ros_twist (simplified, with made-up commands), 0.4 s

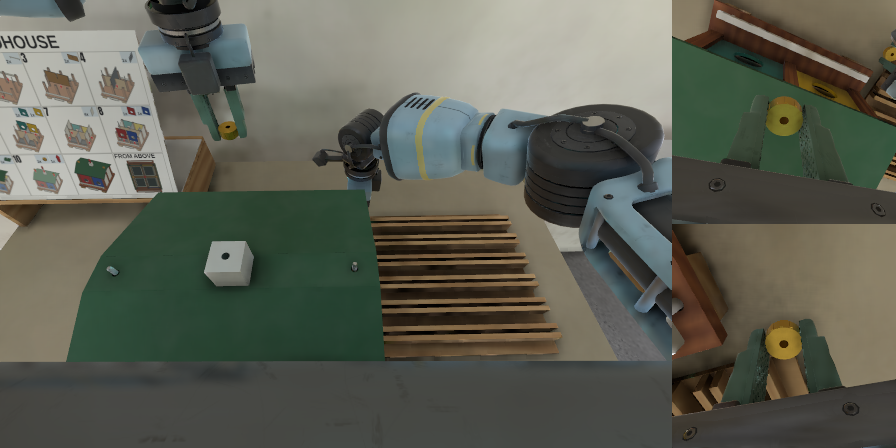R 591 -49 783, 0 1 -100, 100 -6 0, 26. L 522 154 1057, -1 0 -100, 19 -98 0, 26. Base. Head 0 56. Camera 179 0 1316, 57 0 -82, 0 -100 0

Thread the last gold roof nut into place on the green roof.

right_twist: {linear: {x: 0.002, y: -0.004, z: 0.179}, angular: {x: 0.00, y: 0.00, z: 0.00}}
right_gripper: {position: 0.000}
left_twist: {linear: {x: 0.000, y: 0.000, z: 0.000}, angular: {x: 0.00, y: 0.00, z: 0.00}}
left_gripper: {position: 0.000}
cmd_vel: {linear: {x: 0.000, y: 0.000}, angular: {z: 0.000}}
head: {pan: 0.00, tilt: 0.00}
